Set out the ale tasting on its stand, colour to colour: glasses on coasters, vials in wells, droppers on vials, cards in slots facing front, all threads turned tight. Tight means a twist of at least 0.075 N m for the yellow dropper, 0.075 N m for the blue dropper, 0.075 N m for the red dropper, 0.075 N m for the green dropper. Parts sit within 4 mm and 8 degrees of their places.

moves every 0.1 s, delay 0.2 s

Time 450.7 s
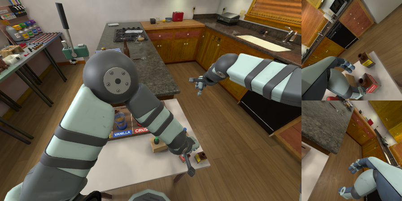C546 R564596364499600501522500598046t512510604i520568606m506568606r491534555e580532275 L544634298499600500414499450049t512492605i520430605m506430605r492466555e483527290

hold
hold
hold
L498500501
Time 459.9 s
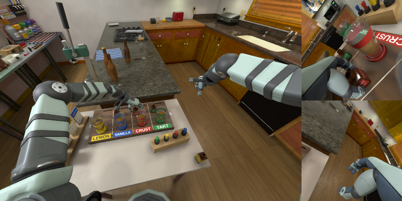C546 R564595364499600501522499598046t512510604i520568606m506568606r491534555e581532275 L474642369501600498402501482046t513490604i520432606m505431606r492466553e423556312

L515453487r500500501
L526461477500499500500
L536473470
L541484466e507486495
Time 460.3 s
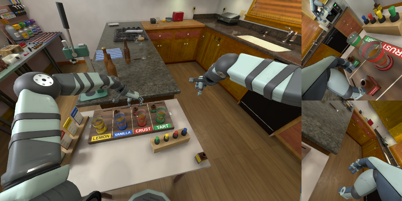C546 R564595364500600501522499598046t512510604i520568606m506568606r491534555e581532275 L478624365501600499402501482049t512492605i520430605m505430605r492466555e422543306

L544493464500499500500e511491499
L544498464e515493502
L544501464500499500500e520494504
L543504464e523496505
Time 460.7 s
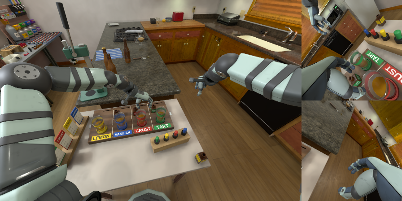C546 R564595364499600501522500598046t512510604i520568606m506568606r491534555e581532275 L495618352501600499402501480049t512492605i520430605m505430605r492466555e426537304

L543505464e527497506
L544505464500499500500e530497506
L544505464501499500500e534498505
L543506463501499500500e536499504
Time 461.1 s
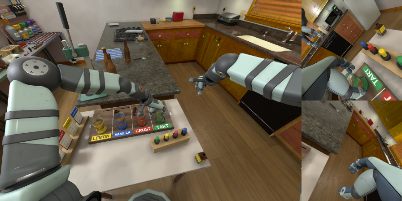C546 R564595364499600501522499598046t512510604i520568606m506568606r491534555e581532275 L513620337500600498402500479049t512492605i520430605m505430605r492466555e436535306

L543506464
L543505464500499500500
L543505464
L542506464
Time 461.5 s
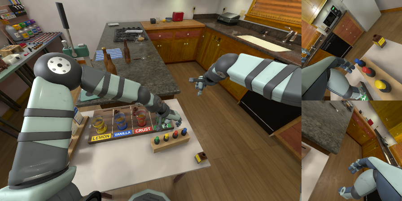C546 R564595364499600501522499598046t512510604i520568606m506568606r491534555e580532275 L531623322500600499403500477049t512492605i520430605m505430605r492466555e452534307

L542507465501499500500
L542508465
L541511465500499500500e545512490
L538513467500499500500e541516490
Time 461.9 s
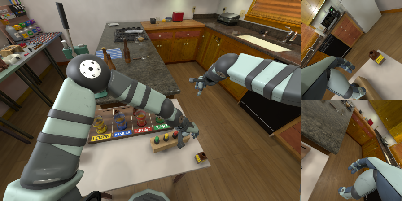C546 R564596364499600501522499598046t512510604i520568606m506568606r491534555e580532275 L547625310499600500403499476049t512492605i520430605m505430605r492466555e466534304

L527515476e532516492
L514515487
L504510495
hold
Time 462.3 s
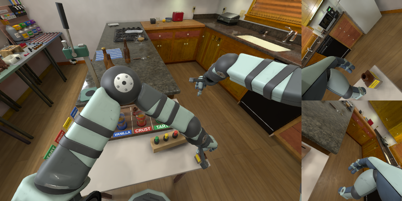C546 R564595364499600501522499598046t512510604i520568606m506568606r491534555e580532275 L562631297499600500403499475049t512492605i520430605m505430605r492466555e483539300

hold
hold
hold
hold
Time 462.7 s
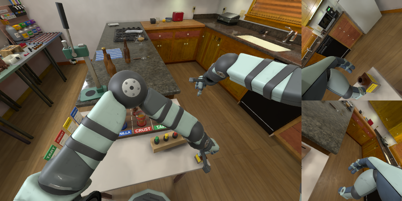C546 R564595364499600501522499598046t512510604i520568606m506568606r491534555e580532275 L564634296499600500403499475049t512492605i520430605m505430605r492466555e486541299

L498500500
hold
hold
hold
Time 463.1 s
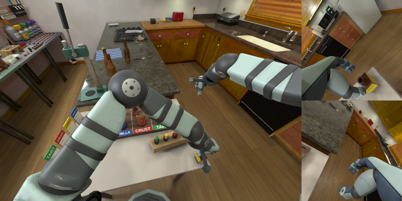C546 R564595364499600501522499598046t512510604i520568606m506568606r491534555e580532275 L563634296499600500403499475049t512492605i520430605m505430605r492466555e485541300

L498506499
L498513500
L498520500
L499523500t500498500i500501500m500502500e504521508
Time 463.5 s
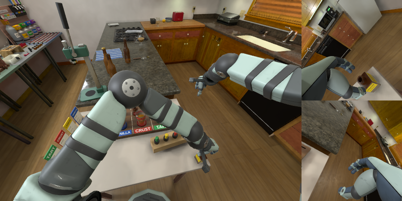C546 R564595364499600501522499598046t512510604i520568606m506568606r491534555e580532275 L563635296499600500403499475049t512492605i520430605m505430605r492466555e486542300

L498521499t500495500i500505500m500506500e503521508
L498515499t500491500i500508500m500509500e502516506
L499507499t500489500i500511500m500505500
L499502499t500496500i500505500m500506500
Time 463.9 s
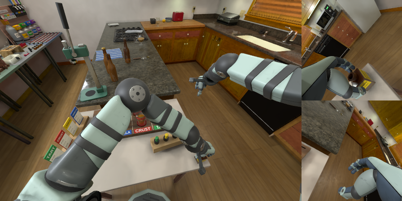C546 R564595364499600501522499598046t512510604i520568606m506568606r491534555e580532275 L563644296499600500403499475046t513490605i520431606m505432606r492466555e487549302

Lt500501500m500501500
Lt501493499i499503499m500505499r500500499
Lt502484496i499507498m500507497r500500497
Lt502477494i499510497m500510496
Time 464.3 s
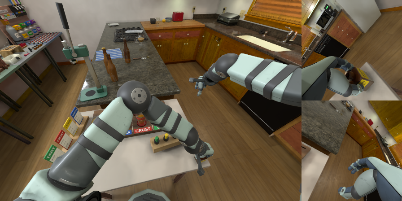C546 R564595364499600501522499598046t512510604i520568606m506568606r491534555e580532275 L563646296499600500403499475035t512486605i520438606m505438606r492466555e488551303

L499498499
L499489499i499511498m499511497r500500498
L498477500r500500498
L492463502r500500498
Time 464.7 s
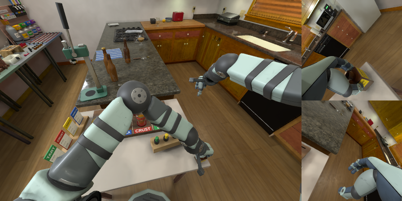C546 R564596364499600501522500598046t512510604i520568606m506568606r491534555e580532275 L563645296499600500403499475031t513483604i520439605m506439605r492466553e487549302

L485453505
L474452509r500500498
L465457512
L458466516500501500500
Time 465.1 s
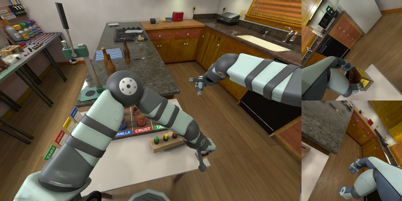C546 R564596364499600501522499598046t512510604i520568606m506568606r491534555e580532275 L559630298499600500403499475031t513483604i520439605m505439605r492466551e477537301

L453474518r500499498
L449482519e444492505
L448486520500501500500
L447490521
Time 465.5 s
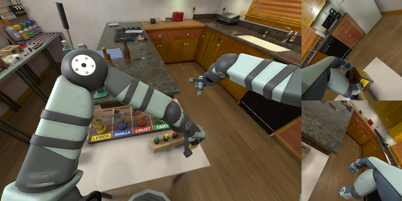C546 R564596364499600501522499598046t512510604i520568606m506568606r491534555e580532275 L542616305500600500403500476031t513483604i520439605m505439605r492466548e456528302

L447492520t500479495r500499499
L447494520500501500500
L447494520
L447494520500501501500
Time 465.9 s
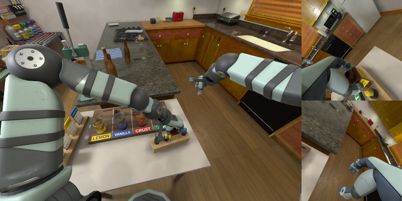C546 R564595364499600501522499598046t512510604i520568606m506568606r491534555e580532275 L520612314500600500403500477031t512483604i519439605m505439605r492465547e432529301

L448494520500501501500
L448495520e456515484
L448494521
L447494521500501500500
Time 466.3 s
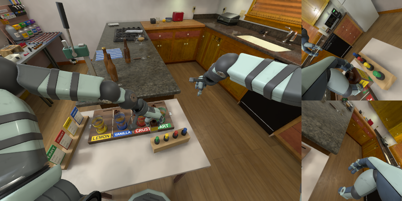C546 R564595364499600501522499598046t512510604i520568606m506568606r491534555e581532275 L498610323500600500402500478031t511483604i519439605m505439605r492464547e412533294

L448494520
L448494520500501501500
L449494520
L448494520500501501500t503479494
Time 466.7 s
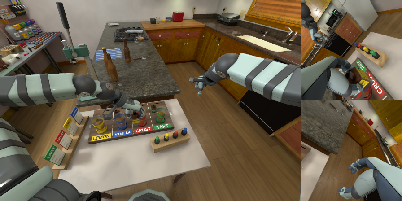C546 R564595364499600501522499598046t512510604i520568606m506568606r491534555e581532275 L476608332501600500402501480031t511483604i519439605m505439605r492464547e398539286

L448494520
L448494520
L449496520500501501500
L449499520
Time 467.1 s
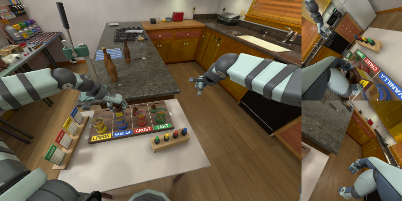C546 R564595364499600501522499598046t512510604i520568606m506568606r491534555e581532275 L454606341501600500402501481031t512483604i519439605m505439605r492464547e393542280

L449503520
L450510519500501500500
L453519518
L459530515
